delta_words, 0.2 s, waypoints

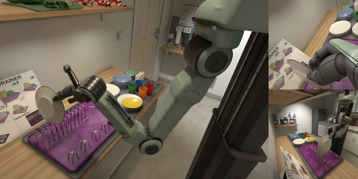R -294 431 590, -85 52 1, 18 28 94, 0, tips 21 48 149, 31 65 150, 11 63 149, -14 51 67. Base. Camera 726, 5 52 85, 100 -9 0

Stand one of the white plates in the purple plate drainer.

R left 13 down 2 near 17 tipaway 7 cw 8 tipleft 2t502527489i496487494m496485492r500500501 B500500500
